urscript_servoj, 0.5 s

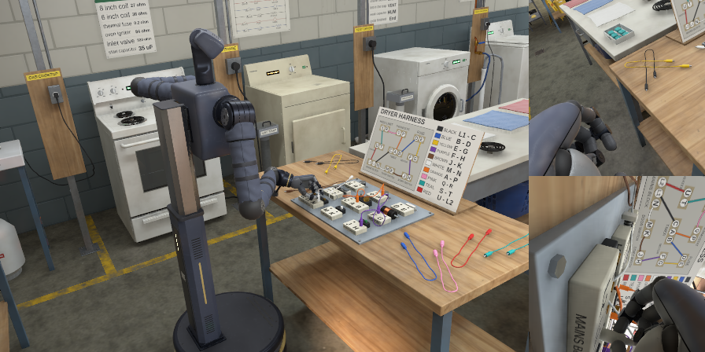R joints -9 21 -43 113 -63 -87 17, 388 -248 36, 18 -87 -45, 98 17 7, 0, tips 15 36 106, 18 56 109, 7 46 62, -10 44 56, -22 42 51. L joints 80 121 -84 123 119 -51 -12, 318 433 271, -6 -33 -94, -99 17 0, 13, tips 17 -27 106, 18 -67 108, 6 -44 74, -10 -40 66, -21 -39 60. Torso joints 816. Base. Camera -594 -1679 865, 42 82 -38, 87 -49 -8
servoj([-0.1515, 0.3578, -0.7575, 1.9726, -1.0949, -1.5177, 0.2932]) # right
rq_move(255) # right
set_thumb([0.015, 0.036, 0.106]) # right
set_index([0.018, 0.056, 0.109]) # right
set_middle([0.007, 0.046, 0.062]) # right
set_ring([-0.010, 0.044, 0.056]) # right
set_little([-0.022, 0.042, 0.051]) # right
servoj([1.3888, 2.1084, -1.4683, 2.1399, 2.0850, -0.8913, -0.2052]) # left
rq_move(219) # left
set_thumb([0.017, -0.027, 0.106]) # left
set_index([0.018, -0.067, 0.108]) # left
set_middle([0.006, -0.044, 0.074]) # left
set_ring([-0.010, -0.040, 0.066]) # left
set_little([-0.021, -0.039, 0.060]) # left
set_torso([0.816])
set_base([0.000, 0.000, 0.0000])

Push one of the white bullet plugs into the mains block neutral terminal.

servoj([-0.1552, 0.3595, -0.7574, 1.9893, -1.0861, -1.5244, 0.2728]) # right
rq_move(242) # right
set_thumb([0.015, 0.031, 0.106]) # right
set_index([0.018, 0.060, 0.109]) # right
set_middle([0.007, 0.046, 0.063]) # right
set_little([-0.021, 0.042, 0.051]) # right
servoj([1.3890, 2.1093, -1.4657, 2.1409, 2.0853, -0.8932, -0.2037]) # left
set_ring([-0.010, -0.040, 0.065]) # left
set_little([-0.021, -0.039, 0.059]) # left
set_base([0.000, 0.000, -0.0001])
